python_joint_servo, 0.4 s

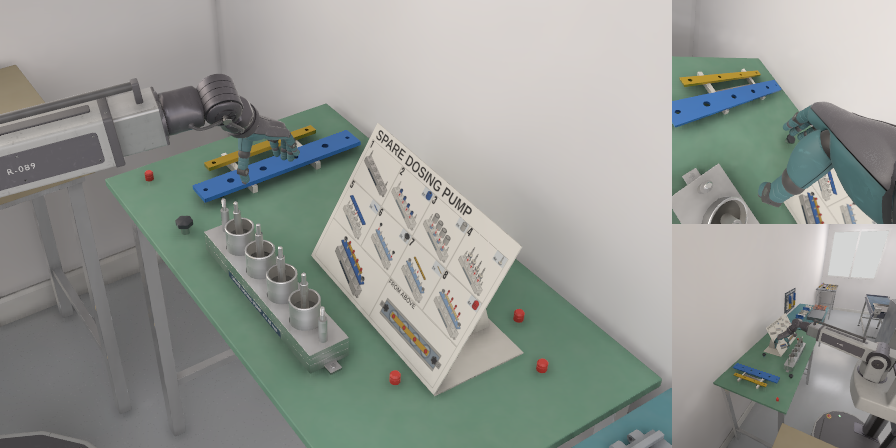R joints 10 95 59 21 -64 -38, 675 -34 189, 0 -1 -100, 92 40 0, 84, tips 15 -3 122, 21 96 121, 4 97 123, -13 97 120, -28 96 101. Torso joints 695. Base. Camera 86 -1389 1220, 38 68 -63, 87 -49 -1
arm.servo_j([0.170, 1.653, 0.059, 0.372, -1.117, -0.659])
arm.gripper.move(0.084)
arm.move_thumb(0.015, -0.003, 0.122)
arm.move_index(0.021, 0.096, 0.121)
arm.move_middle(0.004, 0.097, 0.123)
arm.move_ring(-0.013, 0.097, 0.120)
arm.move_little(-0.028, 0.096, 0.101)
torso.move(0.695)
base.move(0.000, 0.000, 0.000)

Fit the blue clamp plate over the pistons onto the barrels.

arm.servo_j([0.081, 1.646, 0.119, 0.481, -1.203, -0.878])
arm.gripper.move(0.082)
arm.move_thumb(0.015, -0.001, 0.122)
arm.move_index(0.021, 0.096, 0.122)
arm.move_middle(0.004, 0.096, 0.123)
arm.move_ring(-0.013, 0.096, 0.119)
arm.move_little(-0.028, 0.096, 0.102)
